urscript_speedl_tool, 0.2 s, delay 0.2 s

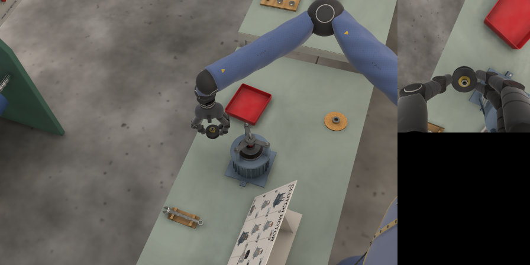R -112 1577 1023, 1 100 0, 100 -1 4, 48, tips 0 -36 176, 15 34 178, -15 35 178. Base. Camera 1700, -9 84 54, 99 11 0

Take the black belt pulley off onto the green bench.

speedl(in_tool([0.016, -0.015, 0.102, 0.00, 0.00, 0.00]), a=5)
rq_move(199)
set_thumb([0.000, 0.000, 0.000])
set_index([0.000, 0.000, 0.000])
set_middle([0.000, 0.000, 0.000])
set_base([0.000, 0.000, 0.00])
